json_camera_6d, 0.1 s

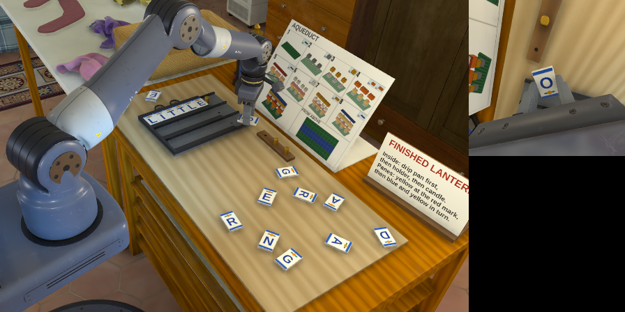R 42 -115 1407, -6 78 63, -30 59 -75, 34. Base. Camera 878, 6 -77 -64
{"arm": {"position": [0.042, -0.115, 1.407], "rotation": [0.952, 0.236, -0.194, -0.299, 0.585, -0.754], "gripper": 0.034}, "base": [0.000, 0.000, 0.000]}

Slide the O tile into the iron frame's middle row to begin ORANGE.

{"arm": {"position": [0.009, -0.144, 1.440], "rotation": [0.881, 0.340, -0.328, -0.468, 0.531, -0.707], "gripper": 0.001}, "base": [0.000, 0.000, 0.000]}
